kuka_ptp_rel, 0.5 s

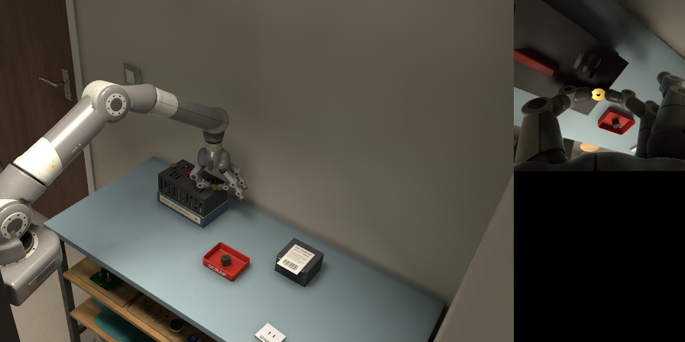R joints 13 57 -17 66 -5 68 26, 710 -279 140, 1 -5 -100, 26 -96 5, 19, tips 0 -24 158, 30 104 171, 0 19 159, -30 102 173. Torso joints 873. Base. Camera -629 -861 1272, 77 25 -58, 37 -93 9

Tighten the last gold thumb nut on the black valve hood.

PTP_REL {A1 -6.22, A2 5.03, A3 -14.28, A4 -4.59, A5 9.97, A6 9.49, A7 52.39}
GRIP(4.7)
SET_index({index_x 0.0, index_y -6.2, index_z 3.5})
SET_middle({middle_x 0.0, middle_y 0.7, middle_z 0.9})
SET_ring({ring_x 0.0, ring_y -4.6, ring_z 1.3})
